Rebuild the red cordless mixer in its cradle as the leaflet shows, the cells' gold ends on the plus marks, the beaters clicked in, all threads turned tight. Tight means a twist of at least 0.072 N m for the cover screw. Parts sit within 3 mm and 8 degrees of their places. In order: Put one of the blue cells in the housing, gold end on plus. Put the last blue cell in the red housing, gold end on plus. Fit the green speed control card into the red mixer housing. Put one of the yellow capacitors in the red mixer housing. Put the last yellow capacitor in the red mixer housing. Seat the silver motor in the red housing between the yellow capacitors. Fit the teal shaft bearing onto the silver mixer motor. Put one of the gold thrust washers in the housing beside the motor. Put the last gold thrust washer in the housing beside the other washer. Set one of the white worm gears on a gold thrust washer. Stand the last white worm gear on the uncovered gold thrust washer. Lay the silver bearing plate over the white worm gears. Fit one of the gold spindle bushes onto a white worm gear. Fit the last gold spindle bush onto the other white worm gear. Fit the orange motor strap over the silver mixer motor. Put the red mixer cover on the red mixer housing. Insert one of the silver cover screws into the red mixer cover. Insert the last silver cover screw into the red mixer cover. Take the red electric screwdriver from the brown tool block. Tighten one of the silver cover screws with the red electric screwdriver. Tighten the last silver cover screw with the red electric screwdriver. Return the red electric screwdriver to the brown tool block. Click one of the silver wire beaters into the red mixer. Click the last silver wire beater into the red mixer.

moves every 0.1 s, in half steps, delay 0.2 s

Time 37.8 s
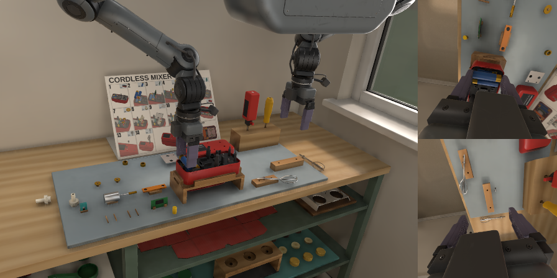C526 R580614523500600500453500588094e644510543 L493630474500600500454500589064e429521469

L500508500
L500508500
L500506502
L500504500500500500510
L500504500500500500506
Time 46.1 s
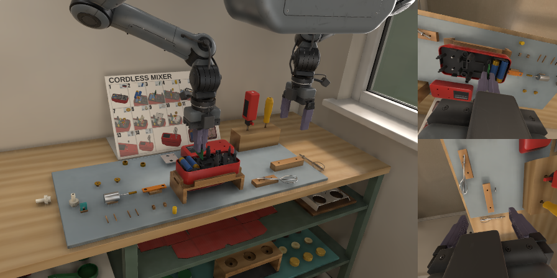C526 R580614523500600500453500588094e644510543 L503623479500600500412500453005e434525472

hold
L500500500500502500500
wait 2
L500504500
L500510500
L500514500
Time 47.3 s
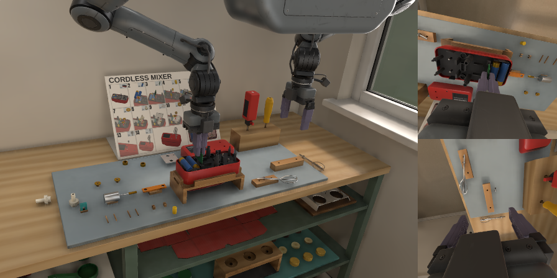C526 R580614523500600500453500588094e644510543 L503626479500600500411500454005e435527471

L500506500
L500506500
L500506500
L500508500
hold
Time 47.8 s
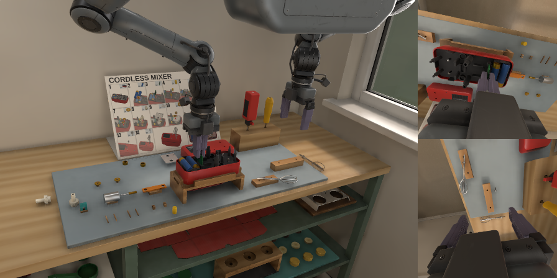C526 R580614523500600500453500588094e644510543 L503628479500600500411500454005e435528471

L500508500502500500500
hold
hold
L500502500
L498496500
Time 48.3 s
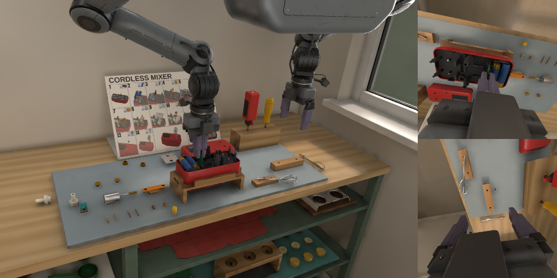C526 R580614523500600500453500588094e644510543 L503628479500600499411500454005e435528471

L498494500
L500494502
L500498502
hold
L500504500
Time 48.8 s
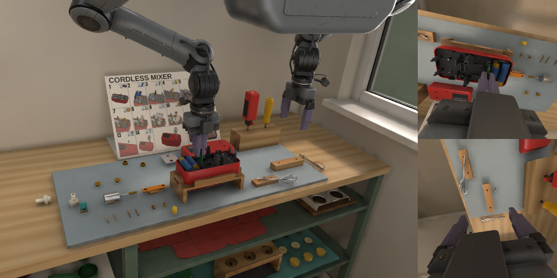C526 R580614523500600500453500588094e644510543 L502627479500600500411500454005e434527471

L500506500
L500506500
L500506500
L500506500
L500504500
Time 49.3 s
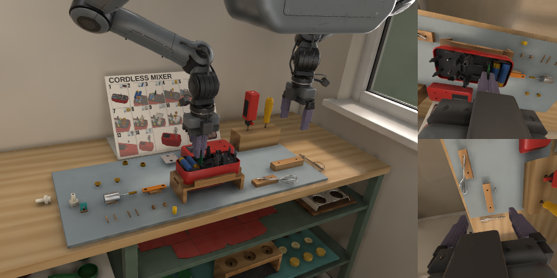C526 R580614523500600500453500588094e644510543 L502628479500600500411500454005e435528470

L500502500
hold
hold
L500504500
L500506500
L500506500
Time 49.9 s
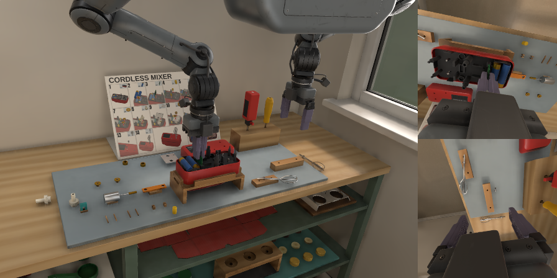C526 R580614523500600500453500588094e644510543 L502629479500600500411500454005e435528470

L500506500
hold
L500502500500500500510
L500502500
hold
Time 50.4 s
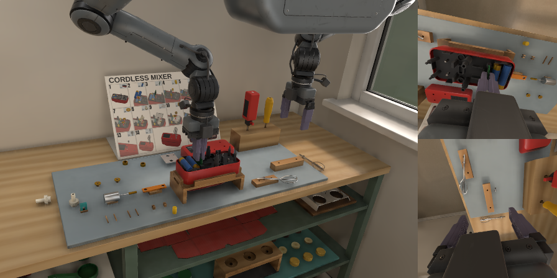C526 R580614523500600500453500588094e644510543 L502630479500600500411500454005e435529470

hold
L500498500
L500486500
L500470500500500500511
L502450504498500500500
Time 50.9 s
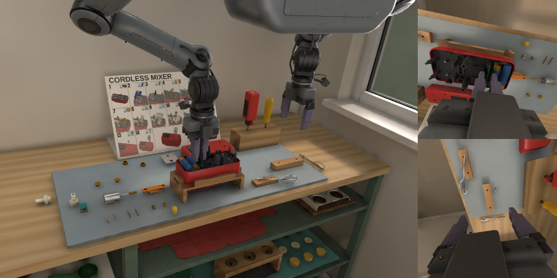C526 R580614523500600500453500588094e644510543 L502629479500600500411500454015e435528470

L507436511498498500500
L516438524496496498500e510458539
L525450537496496498500e525450555
L537474554494494497500e539468554
L546502565494492497500
